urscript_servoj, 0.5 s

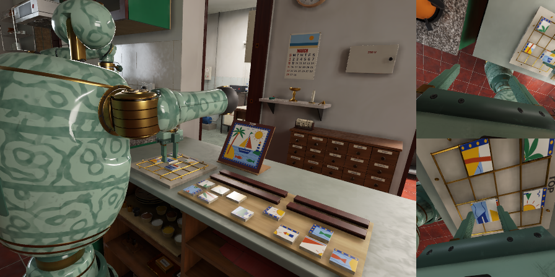R joints 106 16 -104 102 -115 92 -25, 450 -28 65, -1 -1 -100, 99 -12 0, 51. L joints 147 64 -108 117 163 -128 98, 400 304 294, 0 0 -100, 0 -100 0, 110. Torso joints 255. Base. Camera -279 -662 413, 82 50 -26, 53 -84 6
servoj([1.8575, 0.2846, -1.8230, 1.7820, -2.0053, 1.6030, -0.4420]) # right
rq_move(136) # right
servoj([2.5662, 1.1155, -1.8905, 2.0391, 2.8504, -2.2274, 1.7142]) # left
rq_move(0) # left
set_torso([0.255])
set_base([0.000, 0.000, 0.0000])

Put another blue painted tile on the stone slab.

servoj([1.8289, 0.1456, -1.8133, 1.6197, -1.9955, 1.5963, -0.4590]) # right
rq_move(150) # right
servoj([2.5654, 1.1166, -1.8901, 2.0388, 2.8503, -2.2268, 1.7130]) # left
set_base([0.000, 0.000, -0.0001])
